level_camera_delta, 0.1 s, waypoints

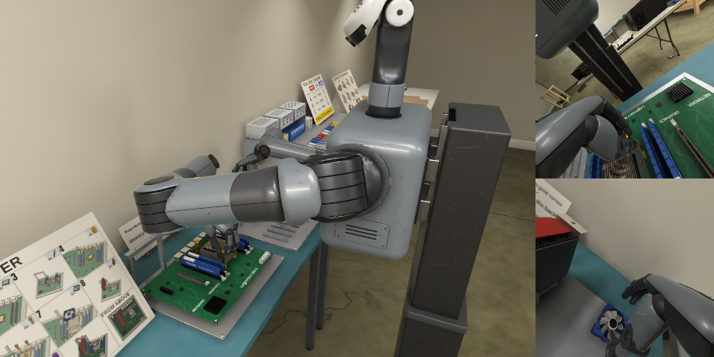R -84 648 1331, 0 100 -1, -89 0 45, 76, tips 17 0 123, 28 93 125, 6 93 125, -13 41 67. L -127 627 855, 0 100 1, -94 0 34, 5, tips 18 -36 123, 24 -57 124, 6 -58 124, -14 -43 56. Base. Camera 702, 0 43 90, 100 0 0

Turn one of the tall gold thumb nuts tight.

R501500500500500500499t500500501i500500500m500500500 L500500502499573500495t499487496i499508497m500506497r500500500 B500500500
